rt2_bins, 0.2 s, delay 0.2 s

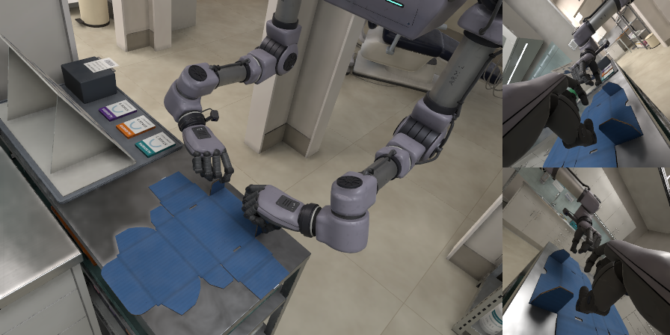R 387 -70 70, 24 48 -84, 14 84 52, 15, tips 15 25 109, 23 67 109, 5 43 74, -11 40 66, -27 38 59. L 389 49 69, 22 -50 -84, -11 84 -53, 15, tips 15 -25 108, 23 -66 109, 5 -43 74, -11 -40 66, -27 -38 59. Base. Camera 825 343 697, -59 -43 -68, -69 71 15

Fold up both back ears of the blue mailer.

0 153 114 125 115 127 115 218 128 128 128 128 128 128 128 128 128 128 128 128 128 128 128 153 141 124 146 132 127 217 128 128 128 128 128 128 128 128 128 128 128 128 128 128 128 128 128 128
